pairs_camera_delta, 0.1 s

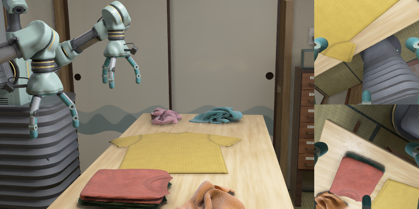R -300 58 1041, 3 98 20, 22 -20 95, 131, tips 0 -73 147, 64 37 147, -64 37 147. L -141 -84 1376, 3 98 20, -21 21 -96, 131, tips 0 74 147, 63 -37 147, -63 -37 147. Base. Camera 1290, -3 -98 -20

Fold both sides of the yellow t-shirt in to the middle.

R: position x=+13 y=+0 z=+16 rotation rx=+0.2 ry=+5.9 rz=+1.3 grip=-15 thumb thumb_x=+0 thumb_y=+7 thumb_z=-1 index index_x=-9 index_y=-5 index_z=-1 middle middle_x=+9 middle_y=-5 middle_z=-1 | L: position x=+0 y=+6 z=+13 rotation rx=+0.2 ry=+4.5 rz=+1.0 grip=-16 thumb thumb_x=+0 thumb_y=-8 thumb_z=+0 index index_x=-9 index_y=+6 index_z=+0 middle middle_x=+9 middle_y=+6 middle_z=+0 | base forward=+0 left=+0 turn_left=+0.0
